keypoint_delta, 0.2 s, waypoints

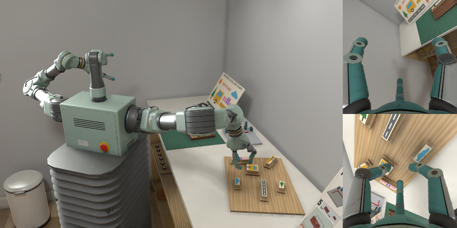R 296 748 1177, 27 96 7, -96 27 12, 46, tips 0 -31 147, 27 15 147, -27 16 146. L -359 481 1727, 74 37 56, 40 43 -81, 142, tips 0 82 147, 71 -41 147, -71 -41 147. Base. Camera 846, -1 40 92, 100 1 0

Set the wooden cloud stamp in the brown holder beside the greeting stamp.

R497524469461520483448497488t500500500i500500500m501499500 L500500500 B500500500
